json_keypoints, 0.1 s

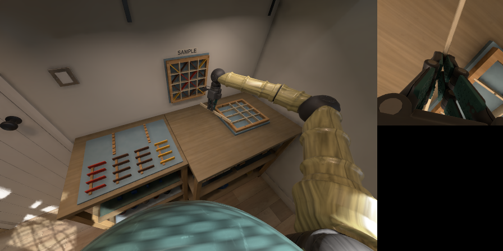R 850 -251 911, -1 6 -100, 60 -80 -5, 5. Base. Camera 132 -10 1460, 71 -8 -70, -11 -99 0
{"arm": {"points": [851.1, -257.3, 1031.0, 842.6, -240.6, 911.8, 857.7, -260.8, 910.5]}, "base": [0.0, 0.0, 0.000]}

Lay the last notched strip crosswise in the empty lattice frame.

{"arm": {"points": [856.9, -312.0, 1030.4, 851.7, -296.6, 911.1, 861.7, -313.9, 910.1]}}
